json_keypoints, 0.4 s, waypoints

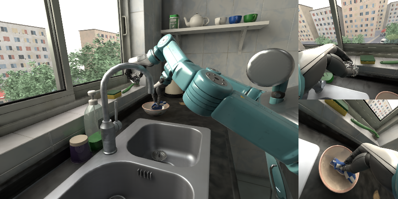R 729 -180 80, -3 2 -100, 91 -41 -4, 1, tips 13 36 126, 20 51 126, 4 52 126. L 778 -2 258, 45 -45 -77, -83 -52 -18, 17, tips 15 -25 125, 21 -57 125, 4 -58 126. Camera 439 638 349, 37 -89 -28, -93 -38 -2
{"right": {"points": [733.2, -183.0, 199.7, 719.7, -176.1, 80.2, 738.8, -184.7, 79.4], "thumb": [13.3, 35.7, 125.5], "index": [19.7, 51.2, 125.8], "middle": [3.8, 52.3, 125.7]}, "left": {"points": [724.7, 51.6, 350.6, 762.7, -12.0, 254.3, 793.8, 7.6, 260.9], "thumb": [14.7, -25.5, 125.0], "index": [20.8, -57.1, 125.3], "middle": [4.3, -58.5, 125.7]}}

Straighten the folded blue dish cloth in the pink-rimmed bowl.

{"right": {"points": [703.2, -170.0, 248.9, 681.0, -160.0, 131.0, 699.2, -168.0, 128.6], "thumb": [16.5, 57.9, 117.8], "index": [19.5, 38.2, 120.2], "middle": [4.4, 46.6, 122.3]}, "left": {"points": [724.7, 51.6, 350.0, 769.3, -7.8, 255.1, 787.2, 3.4, 258.9], "thumb": [14.9, -29.4, 124.4], "index": [20.4, -55.0, 124.1], "middle": [4.4, -56.5, 123.9]}}
